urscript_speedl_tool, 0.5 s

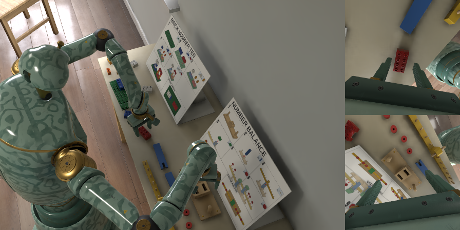R 72 1210 588, 0 100 0, -100 0 9, 110. L -153 1332 909, 1 100 0, -79 1 -62, 55. Base. Camera 1374, -2 80 60, 100 2 0

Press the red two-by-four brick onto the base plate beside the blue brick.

speedl(in_tool([0.000, 0.000, 0.000, 0.00, 0.00, 0.00]), a=5) # right
rq_move(0) # right
speedl(in_tool([-0.005, -0.006, 0.041, 0.00, 0.00, -0.02]), a=5) # left
rq_move(128) # left
set_base([0.000, 0.000, 0.000])
